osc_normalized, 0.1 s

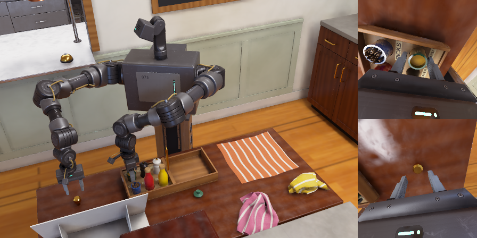R 584 -300 92, 0 0 -100, 49 -87 0, 54. L 420 -92 55, 0 0 -100, -87 -50 0, 52. Base. Camera 1634 423 1272, -80 -18 -57, -19 98 -4

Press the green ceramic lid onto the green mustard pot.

[0.000, 0.000, 0.000, 0.000, 0.000, 0.000, 0.01, 0.000, -0.001, 0.057, 0.000, 0.000, 0.000, 0.06, 0.000, 0.000, 0.000]
